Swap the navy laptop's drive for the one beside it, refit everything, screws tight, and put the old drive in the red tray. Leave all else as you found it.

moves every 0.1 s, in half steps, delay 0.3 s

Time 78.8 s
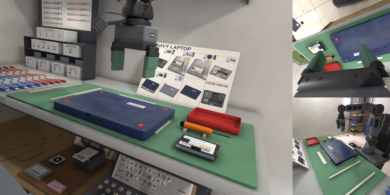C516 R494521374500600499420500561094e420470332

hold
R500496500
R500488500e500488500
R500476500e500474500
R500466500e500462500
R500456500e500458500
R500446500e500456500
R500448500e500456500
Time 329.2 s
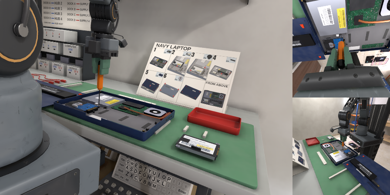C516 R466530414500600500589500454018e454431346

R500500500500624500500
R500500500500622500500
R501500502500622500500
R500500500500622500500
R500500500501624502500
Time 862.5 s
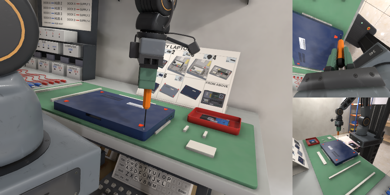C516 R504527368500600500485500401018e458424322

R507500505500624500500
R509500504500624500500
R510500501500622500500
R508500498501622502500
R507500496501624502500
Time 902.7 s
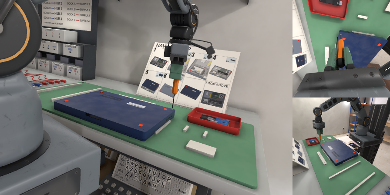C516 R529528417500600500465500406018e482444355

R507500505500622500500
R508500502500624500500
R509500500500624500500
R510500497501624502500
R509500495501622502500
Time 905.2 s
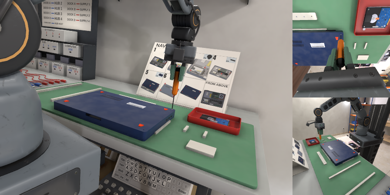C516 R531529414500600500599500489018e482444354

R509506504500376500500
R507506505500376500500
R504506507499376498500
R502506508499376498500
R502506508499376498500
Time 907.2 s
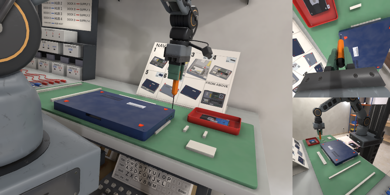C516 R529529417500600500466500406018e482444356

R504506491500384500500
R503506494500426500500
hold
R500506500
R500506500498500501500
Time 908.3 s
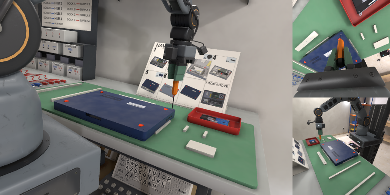C516 R530529415500600500561500421018e482443354

R498500508498618501500
R500500509501622502500
R502500508500622500500
R504500507500624500500
R505500509500624500500
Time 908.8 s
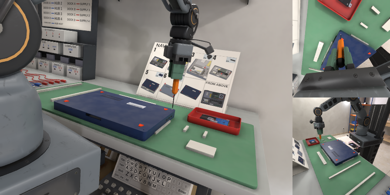C516 R529528416500600500509500400018e481444355

R506500506501622502500
R508500502501622502500
R510500501500624500500
R510498501500624500500
R508500498500622500500
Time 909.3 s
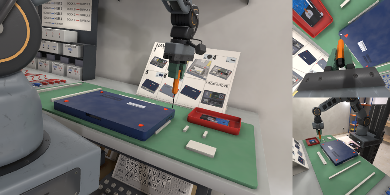C516 R530528418500600500409500458018e483445356

R509500495501622502500
R508500493501624502500
R505500493501624502500
R502500492500624500500
R502500492500622500500
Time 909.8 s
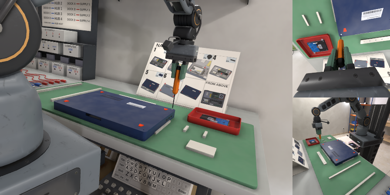C516 R533528418500600500416500555018e483446356

R501498493500622500500
R498498492501624502500
R495500491501624502500
R495500491499622503500
R494500494498622501500
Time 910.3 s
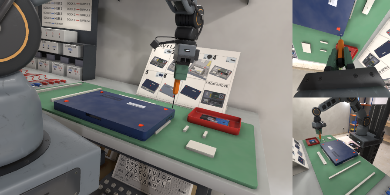C516 R533528415500600500524500597018e483445355

R492500498500624500500
R490500499500624500500
R491500500500622500500
R492500502500614500500
R494504501500574500500
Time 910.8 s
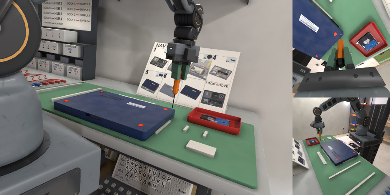C516 R532528414500600500598500520018e482443354

R498506501500520500500
R503508498500456500500
R508504498500406500500
R508504498500382500500
R510504501500376500500
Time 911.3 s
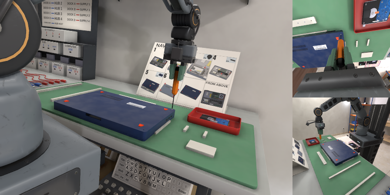C516 R530529414500600500592500461018e482443354

R508506502499374498500
R507506505499374498500
R506506506500376500500
R506506506500376500500
R504506507500374500500
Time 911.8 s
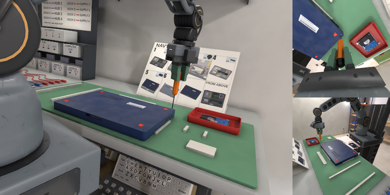C516 R532529414500600500579500562018e483444355

R500506509499374498500
R499506510499376498500
R498506508500376500500
R497506506500376500500
R494506506500374500500
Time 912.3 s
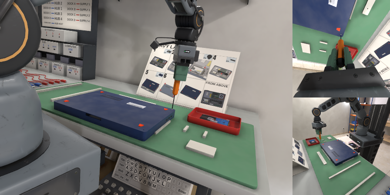C516 R533528416500600500479500598018e484446356

R491506505499374498500
R492506502499374498500
R491506500500376500500
R492506498500376500500
R491506496500376500500
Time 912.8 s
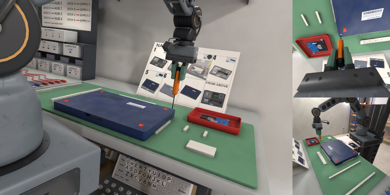C516 R532528418500600500403500523018e483446357

R493506495500376500500
R494506494500374500500
R495506491499374498500
R498506492499376498500
R500506491500376500500
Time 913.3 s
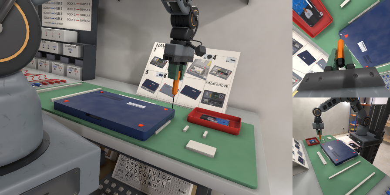C516 R530528417500600500436500423018e482445356

R502506492498376501500
R504506491500382500500
R503506494500424500500
R501506497500470500500
hold
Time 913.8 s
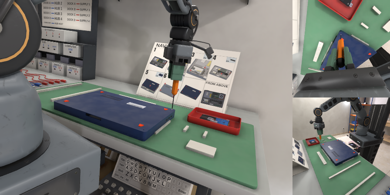C516 R529528415500600500531500405018e482444355

hold
R500498500
R500494500500508500500
R499492503500550500500
R498496505500594500500
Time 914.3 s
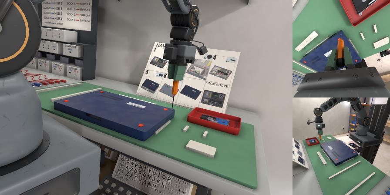C516 R530528415500600500561500421018e482443354

R498500508500618500500
R500500509500622500500
R502498508501622502500
R505500509501622502500
R506502506498624501500
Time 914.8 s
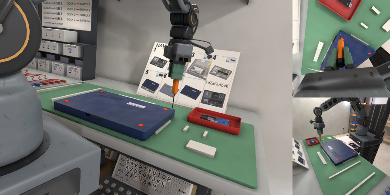C516 R529528416500600500497500400018e481444355

R507500505498624501500
R506500503500624500500
R508500502500622500500
R509500500500622500500
R511500499501624502500
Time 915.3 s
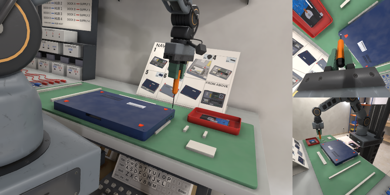C516 R531528418500600500409500459018e483445356

R509500495501624502500
R506500494500622500500
R505500493500622500500
R502498492500624500500
R502498492500624500500
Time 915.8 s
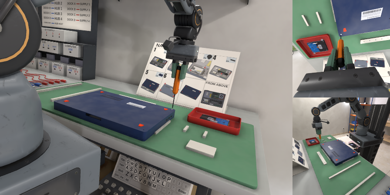C516 R533528417499600500423500564018e484446356

R501500493500622500500
R498500492500622500500
R497500490501624502500
R495498491501624502500
R493500495500624500500
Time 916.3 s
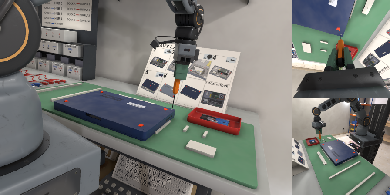C516 R533528415500600500524500597018e483445355

R492500498500622500500
R490500499500622500500
R491498500501624502500
R492500502500616500500
R496504500500574500500
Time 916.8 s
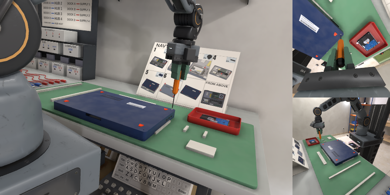C516 R532528414500600500598500521018e482443354

R498508501500520500500
R503508498500454500500
R506504499500404500500
R509504500500382500500
R510504501500376500500
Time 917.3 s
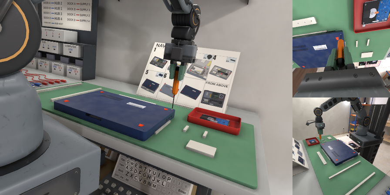C516 R530528414500600500592500461018e482443354

R508506502500376500500
R506506503499376498500
R506506506499376498500
R506506506499376498500
R504506507500376500500
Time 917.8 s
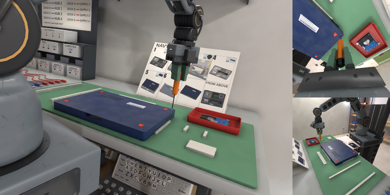C516 R533528414500600501579500562018e483444355

R502506508500376500500
R500506509499376498500
R498506508499376498500
R495506507499376498500
R494506506499376498500
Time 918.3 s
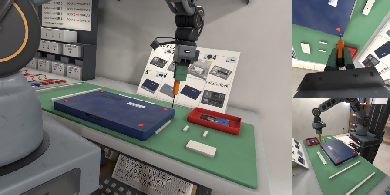C516 R533528416500600501479499598018e484446356

R493506504499376498500
R492506502500374500500
R491506500500374500500
R492506498500376500500
R492506498499376498500
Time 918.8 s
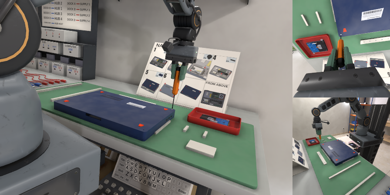C516 R532528418500600500403500523018e483446357

R493506495499376498500
R494504494500376500500
R496504493500376500500
R498504492500376500500
R500504491500376500500
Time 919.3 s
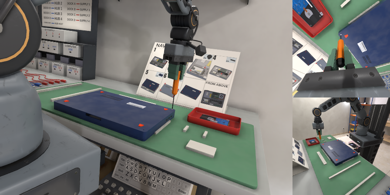C516 R530528417500600500437500422018e482445356

R501504490500376500500
R502504492500384500500
R502504495500426500500
R501504497500470500500
hold
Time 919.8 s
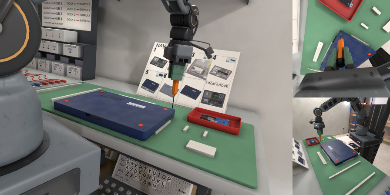C516 R529528415500600500542500409018e482443354

hold
R500498500
R500494500498510501500
R499492503498550501500
R498496505500586500500
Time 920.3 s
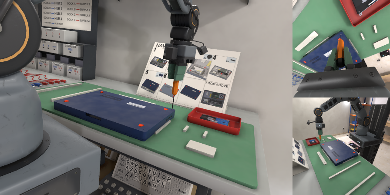C516 R530528415500600501561500421018e482443354

R498504505500568500500
R498508501500520500500
R501508497500456500500
R503504494502414499500
R503502496500430500500
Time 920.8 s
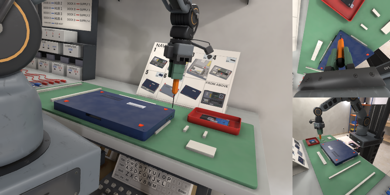C516 R529528416500600500522500402018e482444355

R502498499500470500500
R500496500
R499494498
R500494500
R500492500
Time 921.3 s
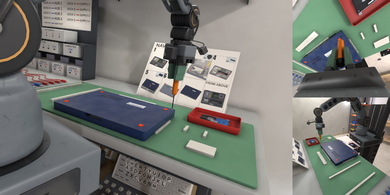C516 R530528415500600500561500420018e482443354

R500490500
R500488500
R500492500
hold
hold
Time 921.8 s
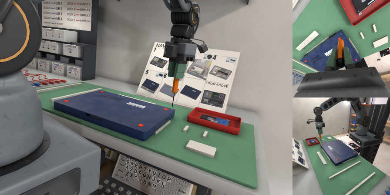C516 R530526415500600500561500421018e481443354

R499500503500546500500
R498500505500592500500
R498500508500612500500
R500500509500614500500
R502500508500614500500
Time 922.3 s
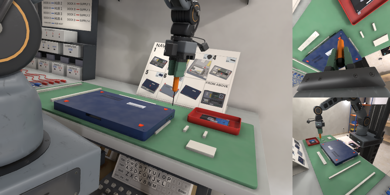C516 R529525415500600500542500409018e481443354

R504500507501614502500
R504498507501614502500
R506498506501614502500
R506500503500614500500
R508500502498614501500
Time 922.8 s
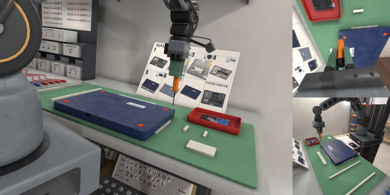C516 R530526417500600500452500412018e481444355

R508500502498614501500
R509500500500614500500
R508500498502614499500
R507500496501614502500
R506500494501614502500
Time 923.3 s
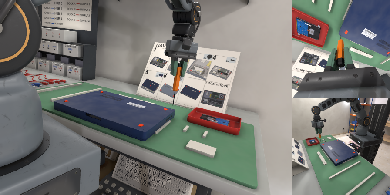C516 R532526418500600499400500507018e483445356

R505500493500614500500
R502498492500614500500
R502498492500614500500
R501500493500614500500
R498500492501614502500
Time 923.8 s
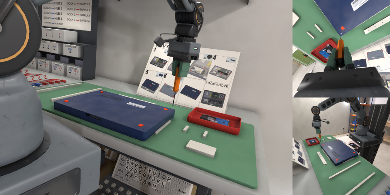C516 R533526417500600500446500584018e483445355

R498500492501616502500
R496500493500616500500
R494500494500614500500
R493500495500614500500
R494498497500614500500
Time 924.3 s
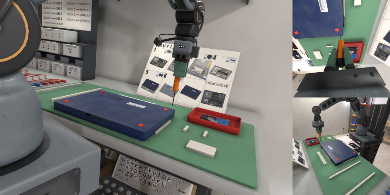C516 R533525415500600500555500583018e483444354

R493500499501614502500
R491500500501614502500
R491500500500606500500
R494500501500568500500
R498500501500526500500
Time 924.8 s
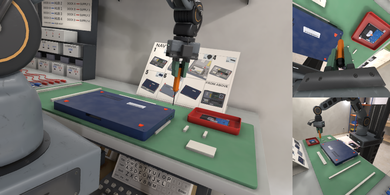C516 R531526414500600500600500495018e482443353

hold
hold
R500498500500500500500
hold
hold
